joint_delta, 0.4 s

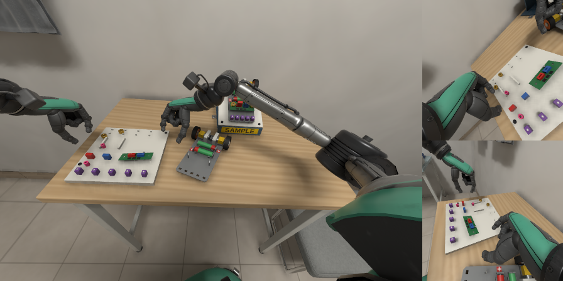R joints 63 51 -46 110 81 -63 30, 517 -84 943, -20 43 -88, 90 43 1, 38, tips 15 11 124, 15 84 126, 6 43 75, -10 40 66, -22 39 60. L joints 86 50 -68 95 77 -65 7, 600 157 941, 0 0 -100, -81 58 0, 20, tips 15 -21 125, 16 -69 126, 6 -44 74, -10 -40 66, -21 -39 59. Torso joints 202. Base. Head -24 34. Camera 157 -36 1254, 64 -34 -69, -40 -91 7

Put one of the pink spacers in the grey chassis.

R485571558407662418187496t500504500i500495500m500500499r500501500l501500499 L487452477476459528528490t500491499i500509499m500500499r500500499l500500499 B500500500 E501500
